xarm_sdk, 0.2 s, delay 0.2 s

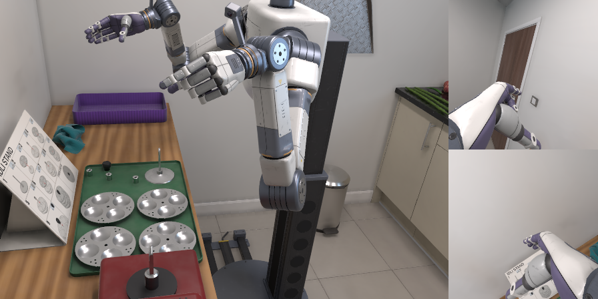R 562 -83 555, 51 78 -35, 84 -54 1, 96, tips 15 -12 123, 21 106 124, 4 106 125, -13 107 122, -28 104 102. L 413 510 610, 89 2 -45, -18 -90 -40, 72, tips 15 12 123, 15 -105 124, 6 -43 76, -10 -40 70, -21 -39 62. Base. Camera 466 1201 862, -20 -86 -48, -98 19 6
right.set_servo_cartesian([561.7, -82.5, 554.7, 177.6, -69.2, 59.5])
right.set_gripper_position(850)
right.move_thumb(14.9, -12.0, 123.1)
right.move_index(21.1, 105.6, 124.2)
right.move_middle(3.9, 106.3, 125.3)
right.move_ring(-12.6, 106.7, 121.6)
right.move_little(-28.2, 104.4, 102.2)
left.set_servo_cartesian([413.2, 510.0, 610.0, -138.4, -52.7, -46.6])
left.set_gripper_position(635)
left.move_thumb(15.1, 12.3, 123.0)
left.move_index(15.2, -105.4, 123.7)
left.move_middle(6.4, -43.4, 76.3)
left.move_ring(-10.0, -39.7, 70.0)
left.move_little(-20.9, -38.6, 61.9)
base.move(0.0, 0.0, 0.0)

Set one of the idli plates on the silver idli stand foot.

right.set_servo_cartesian([561.6, -82.5, 554.8, 177.6, -69.2, 59.5])
left.set_servo_cartesian([426.2, 500.4, 608.5, -137.4, -51.4, -49.5])
left.set_gripper_position(637)
left.move_thumb(15.0, 11.9, 123.1)
left.move_index(15.5, -105.7, 124.2)
left.move_middle(6.3, -43.5, 74.6)
left.move_ring(-10.0, -39.8, 66.4)
left.move_little(-20.7, -38.5, 60.0)
base.move(0.0, 0.1, 0.0)
